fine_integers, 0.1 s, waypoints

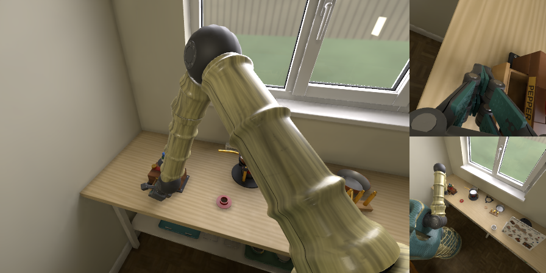R 711 119 47, 43 38 -82, 87 -43 26, 0. Base. Camera 136 -16 783, 79 -15 -59, -18 -98 0
71093,11860,4699,-24271,-16380,-9095,0,0,0,0

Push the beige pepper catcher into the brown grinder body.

71705,11643,4747,-24269,-16377,-9110,0,-1,0,-2
